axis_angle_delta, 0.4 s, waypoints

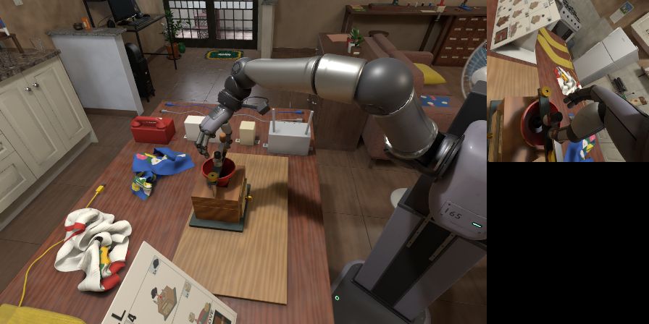R 386 -526 1097, 0 0 -100, 97 -26 0, 51, tips 12 8 105, 20 71 105, 6 70 106, -8 34 55. Base. Camera 713 -104 1501, -54 -54 -65, -70 72 -1

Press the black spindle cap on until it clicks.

position: -3.0 3.9 7.2; rotation: 0.05 -0.95 0.30 0.1; gripper: 5.1; thumb: 0.0 0.0 0.0; index: 0.0 0.0 0.0; middle: 0.0 0.0 0.0; ring: 0.0 0.0 0.0
